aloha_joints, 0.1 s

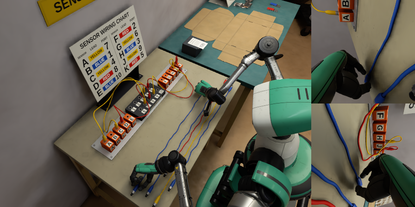R joints 144 42 -132 133 -124 98 -110, 483 -253 868, 1 -73 -68, 100 0 1, 10, tips 15 29 124, 15 64 126, 7 44 74, -10 40 66, -21 39 59. L joints 137 81 -126 135 32 -92 39, 483 400 868, 0 73 -68, -100 -1 -1, 10, tips 15 -29 124, 15 -65 126, 7 -44 74, -10 -40 66, -21 -39 60. Torso joints 131. Base. Camera 262 622 1805, 33 -53 -78, -84 -55 2
[2.391, 1.422, -2.201, 2.357, 0.566, -1.602, 0.688, 0.11, 0.015, -0.029, 0.124, 0.015, -0.065, 0.126, 0.007, -0.044, 0.074, -0.010, -0.040, 0.066, -0.021, -0.039, 0.060, 2.516, 0.733, -2.300, 2.318, -2.171, 1.704, -1.914, 0.10, 0.015, 0.029, 0.124, 0.015, 0.064, 0.126, 0.007, 0.044, 0.074, -0.010, 0.040, 0.066, -0.021, 0.039, 0.059, 0.131, 0.000, 0.000, 0.000]

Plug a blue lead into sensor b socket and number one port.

[2.376, 1.419, -2.207, 2.356, 0.552, -1.595, 0.701, 0.11, 0.015, -0.029, 0.124, 0.015, -0.064, 0.126, 0.006, -0.044, 0.074, -0.010, -0.041, 0.065, -0.021, -0.039, 0.060, 2.503, 0.731, -2.309, 2.318, -2.186, 1.699, -1.901, 0.10, 0.015, 0.029, 0.124, 0.015, 0.065, 0.126, 0.007, 0.043, 0.074, -0.010, 0.040, 0.066, -0.021, 0.039, 0.059, 0.131, 0.000, 0.000, 0.000]
